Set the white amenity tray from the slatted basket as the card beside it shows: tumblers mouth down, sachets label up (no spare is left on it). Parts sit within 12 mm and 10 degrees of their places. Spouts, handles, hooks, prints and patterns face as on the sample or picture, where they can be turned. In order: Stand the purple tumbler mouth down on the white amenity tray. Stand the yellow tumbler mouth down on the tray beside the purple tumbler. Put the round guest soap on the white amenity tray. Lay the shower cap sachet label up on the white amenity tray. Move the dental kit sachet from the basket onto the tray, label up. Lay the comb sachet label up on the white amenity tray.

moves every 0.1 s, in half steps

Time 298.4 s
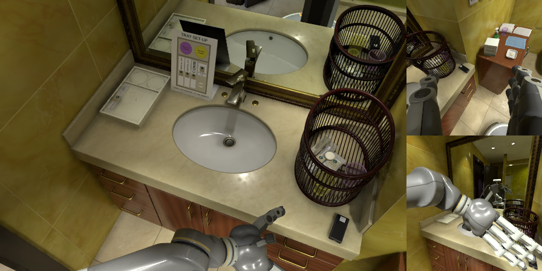C555 R542708311581556519514513402152t500408676i530590678m500590678r470590678e395694269

hold
R500498500
R500492500e500492500
R500484500e500484500
R500476500e500476500
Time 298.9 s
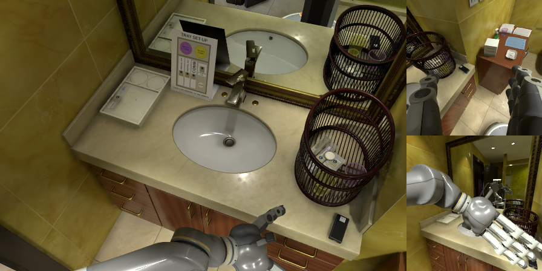C555 R542706311581556519514513402152t500408676i530590678m500590678r470590678e395692269

R500470500e500468500
R500464500e500462500
R500458500e500460500
R500450500e502458500
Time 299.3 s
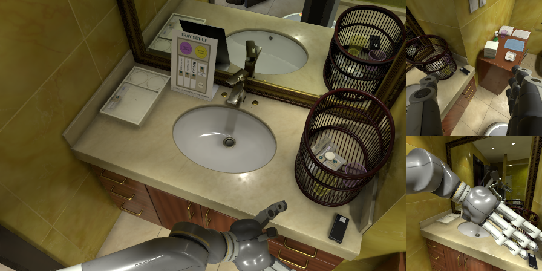C555 R542698311581556519514513402152t500408676i530590678m500590678r470590678e395684269

R500450500e502458502
R502458500e500458502
R500458500e500458500
R500458500e500458498
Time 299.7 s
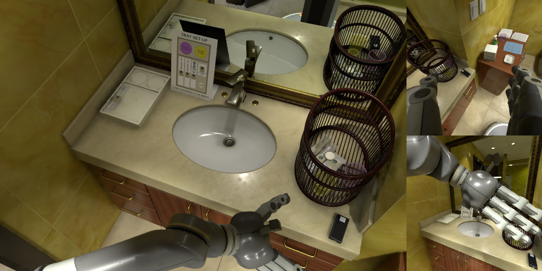C555 R542688311581556519514513402152t500408676i530590678m500590678r470590678e395675269

R500458500e500460500
R500462500e500460500
R500460500e500460500
R500460500e500460500
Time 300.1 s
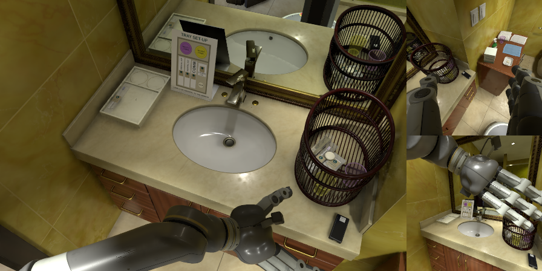C555 R542679311581556519514513402152t500408676i530590678m500590678r470590678e395666269

R502458500e500460500
R502460500e500460500
R500462498e500460500
R500462500e498460500
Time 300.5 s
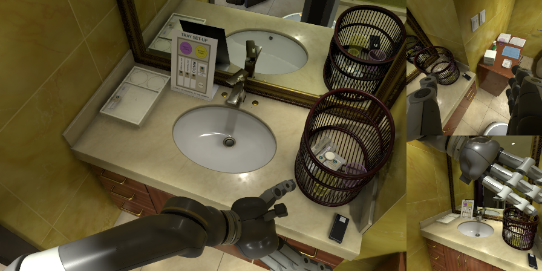C555 R542670311581556519514513402152t500408676i530590678m500590678r470590678e396657269

R500458500e500460500
R500460500e500460500
R500462500e500460500
R500458500e500460500
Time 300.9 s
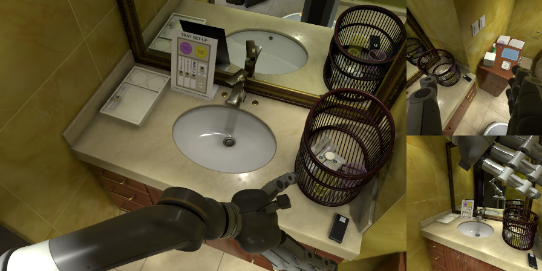C555 R542661311581556519514513402152t500408676i530590678m500590678r470590678e396648269

R500458500e500460500
R500462500e500460500
R500462500e500460500
R500460500e500460500
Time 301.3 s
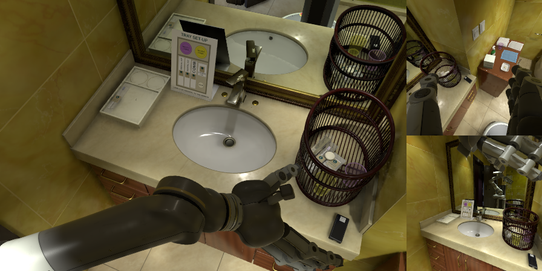C555 R542652311581556519514513402152t500408676i530590678m500590678r470590678e396639269

R500458500e500460500
R500460500e500460500
R500462500e500460500
R500462500e500460500
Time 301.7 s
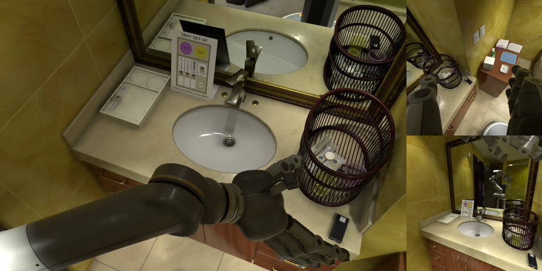C555 R542643311581556519514513402152t500408676i530590678m500590678r470590678e395630269

R500460500e500460500
R502460500e500460500
R502458500e500460500
R500460500e500460500
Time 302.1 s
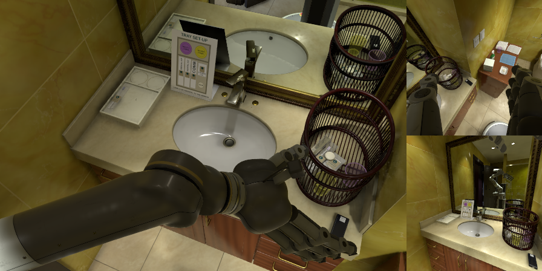C555 R542634311581556519514513402152t500408676i530590678m500590678r470590678e396622269

R500466500e498460500
R500472500e496460498
R500478500e498470498
R500484500e498482500
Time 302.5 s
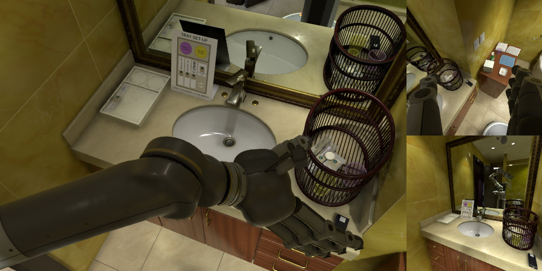C555 R542628311581556519514513402152t500408676i530590678m500590678r470590678e395613268

hold
R500496500
hold
hold
hold
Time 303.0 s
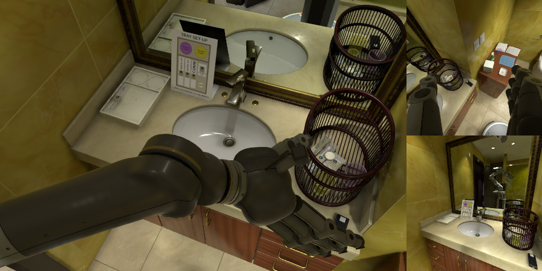C555 R542627311581556519514513402152t500408676i530590678m500590678r470590678e395613269

B501500500
B507500503
B517500507
B528500511
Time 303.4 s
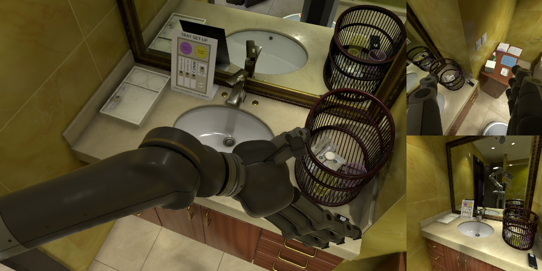C555 R542627316581556520515513402152t500408676i530590678m500590678r470590678e395613271

B538500514
B547501518
B554501521
B559501521
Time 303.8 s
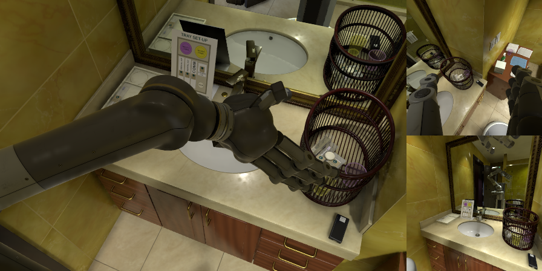C555 R538627343579556524520513403152t500408676i530590678m500590678r470590678e394613288

B563501523
B566502525
B566502525
B565501523
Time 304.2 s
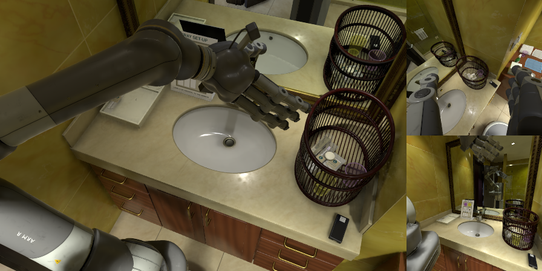C555 R531627378577556530528513405152t500408676i530590678m500590678r470590678e392613312

B562501521
B557501521
B549501519
B542501516
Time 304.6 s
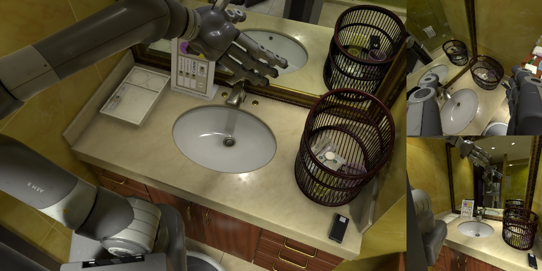C555 R523627407575556535533513407152t500408676i530590678m500590678r470590678e388613333

B533501512
B523500507
B512500503
hold
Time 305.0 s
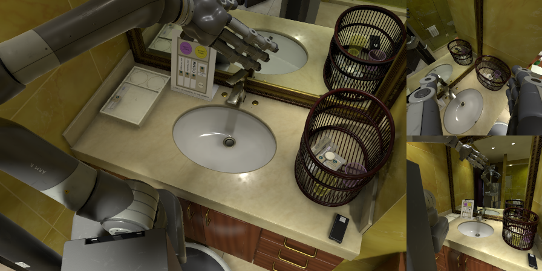C555 R520627417575556536535513407152t500408676i530590678m500590678r470590678e386613343

hold
hold
hold
hold
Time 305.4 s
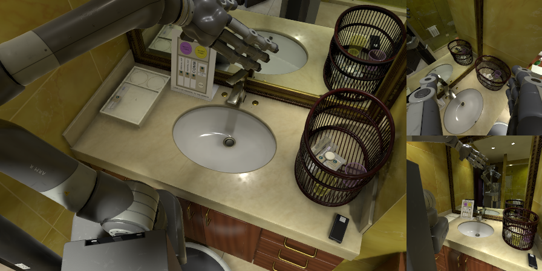C555 R520627416575556536535513407152t500408676i530590678m500590678r470590678e386613342

hold
hold
hold
R517508511492498499500t500504500i500496500m500496500r500496500
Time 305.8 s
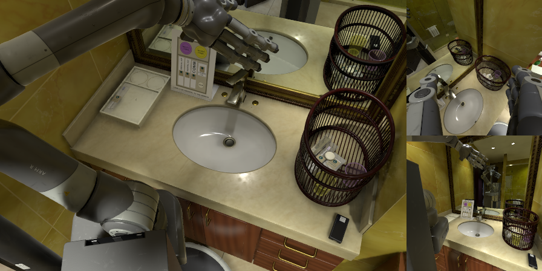C555 R520627416575556536535512407152t500408676i530590678m500590678r470590678e386613342

R533518520484494497500t500512500i500488500m500488500r500488500
R552528532476492496500
R565534539470490494500t500510499i500490499m500490499r500490499
R569538539466490494500t500508499i500490499m500490499r500490499
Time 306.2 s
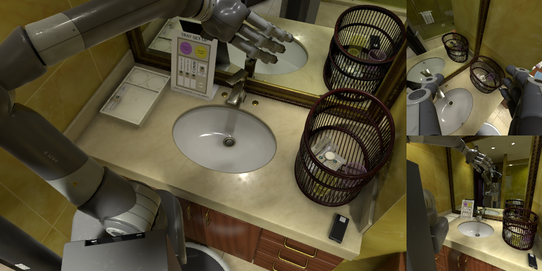C555 R532634424575560529541492409132t500421676i530576678m500576678r470576678e396607350

R569540537466490494500t500507500i500489500m500489500r500489500e572472547
R569542533466488494500t500506500i500495500m500495500r500495500
R568546529466488494500t500507500i500495500m500495500r500495500
R566548523466490494500t500501500i500499500m500499500r500499500
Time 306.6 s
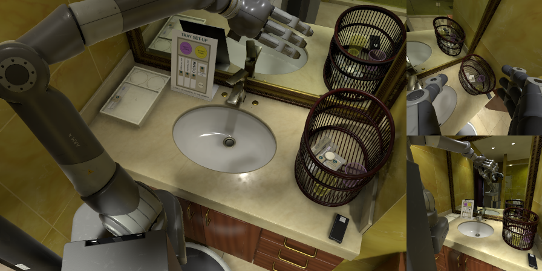C555 R547643430575564518548467419115t500428676i530567678m500567678r470567678e412602361

R564550522466490494500t500503501i500494501m500494501r500494501
R563554516466490496500t500500499i500499500m500499500r500499500
R565556509466490496500t500502500i500499500m500499500r500499500
R565560505464490497500t500511500i500495500m500495500r500495500
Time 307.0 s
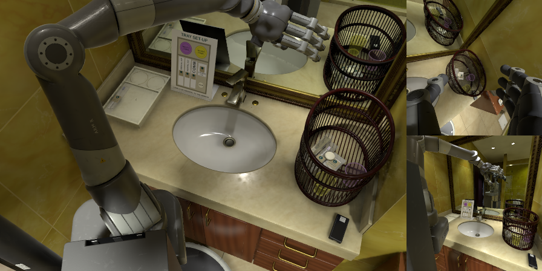C555 R561655433576565506552445434112t500430676i530565678m500565678r470565678e424604374

R564564501464488499500t500503500i500501500m500501500r500501500
R568570497468486500500t500505500i500498500m500498500r500498500
R572576491472484504500t500498500i500503500m500503500r500503500
R571580485479480512500
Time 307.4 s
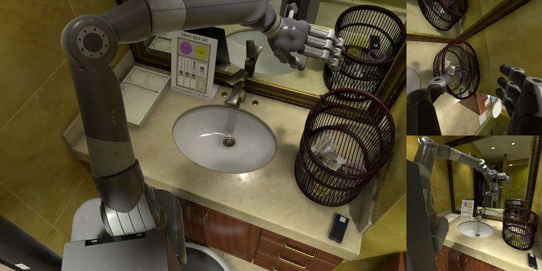C555 R576671432574567498559433455107t500434677i530564678m500564678r470564678e437608386

R569578479487476517500e588490498
R560568474499474520500e585484480
R548558472508476524500e584480464
R538550473514478525500e583480456
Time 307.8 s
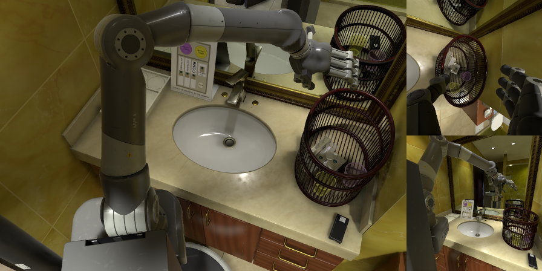C555 R588686427562578509576444467109t500433677i530565678m500565678r470565678e456606383

R534544475516478525500e579484456
R534544475518478525500e580492462
R534544475518480525500e582504472
R534546475516480525500e583516482
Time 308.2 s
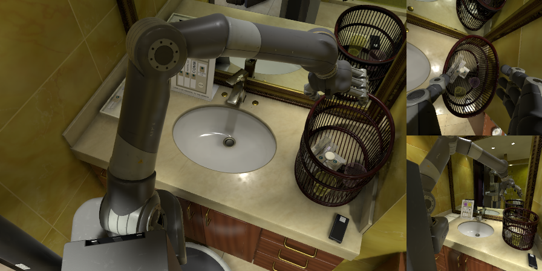C555 R595696423544586527589463475109t500433677i530566678m500566678r470566678e473605376

R534546475516478527500e586526492
R536548475518478527500e593534487
R538550475520480527500
R536550473518480527500
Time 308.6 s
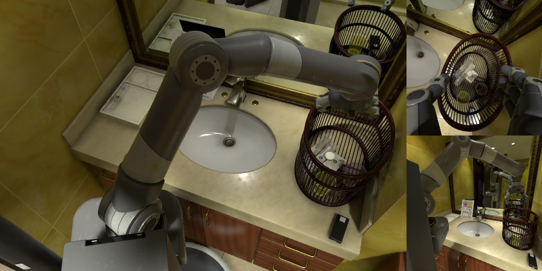C555 R603706418521588543598484486109t500433677i530566678m500566678r470566678e493612374

R534546473518480525500
R530542478516482523500
R523534484511486517500
R513522491507492510500
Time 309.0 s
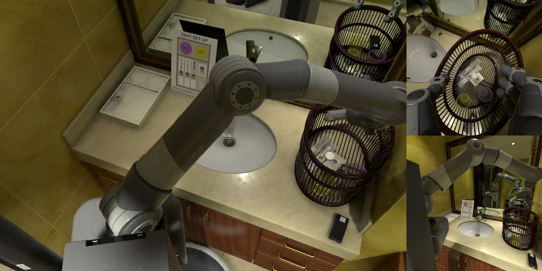C555 R608714414502585552600499497109t500433677i530566678m500566678r470566678e512624369

R504508496504496504500
hold
hold
hold
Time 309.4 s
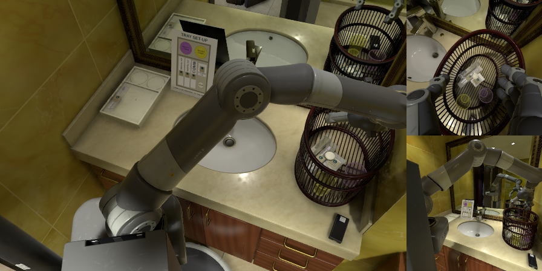C555 R608715414501585553600500498109t500433677i530566678m500566678r470566678e514625367

R502506500496494498500t500506500i500493500m500493500r500493500
R506512496492488495500t500506500i500489500m500489500r500489500
R510518493485480491500t500505499
R509522491481474489500i500496500m500496500r500496500
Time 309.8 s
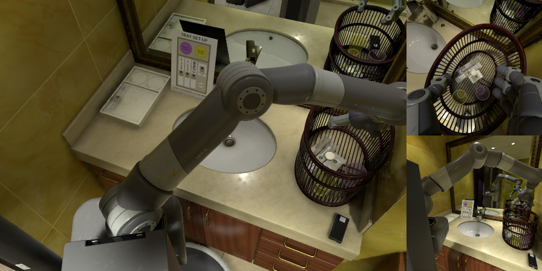C555 R610718412499589546599495510094t500438676i530556678m500556678r470556678e516628368

R509524491481472489500i500498500m500498500r500498500
R511526491481472487500t500501500
R511526491481472487500t500504500
R509526491481472487500t500503500i500499500m500499500r500499500
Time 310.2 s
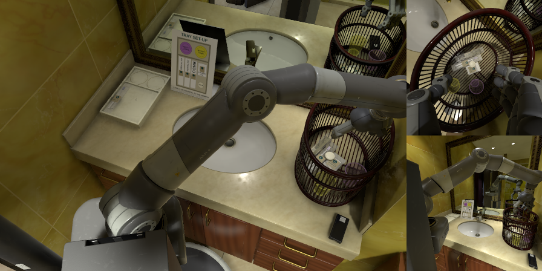C555 R612723410499594534595490530093t500439676i530555678m500555678r470555678e518633371

R509526489481470487500t500507500i500497500m500497500r500497500
R509526489479470487500t500501500i500499500m500499500r500499500
R509526491479472487500t500505500i500498500m500498500r500498500
R510524493481472487500t500499500i500501500m500501500r500501500
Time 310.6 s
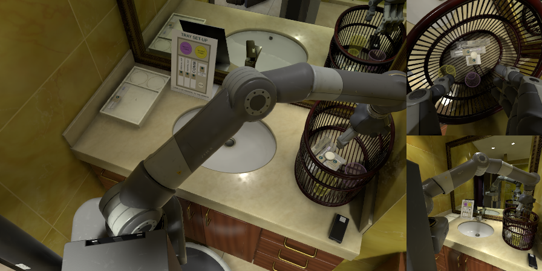C555 R614729408502598518583488555086t500444676i530553678m500553678r470553678e519637375

R509526489481472487500
R511526489481472487500t500499500
R509526491481470487500i500501500m500501500r500501500
R509526491479470487500
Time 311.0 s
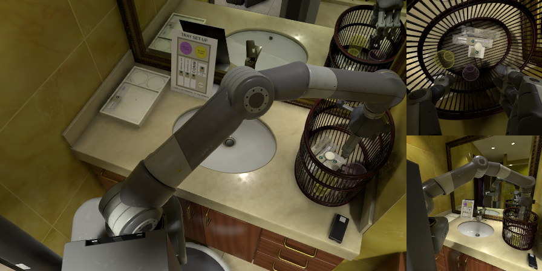C555 R617735405509599505567490573088t500443676i530554678m500554678r470554678e518640378

R509526489479472487500
R509526489481472487500
R507530489481474485500
R507538489479476481500
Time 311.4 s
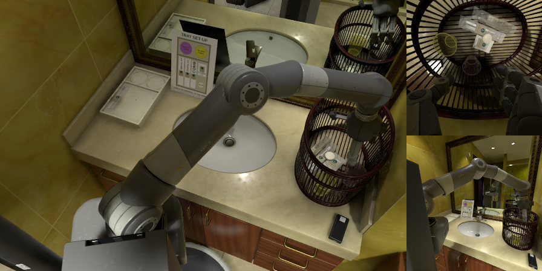C555 R619742402519598493550496587088t500443676i530554678m500554678r470554678e516642383

R505552492478480477500
R505562492480486473500e464520553
R505566492482494471500
R503564492484498469500
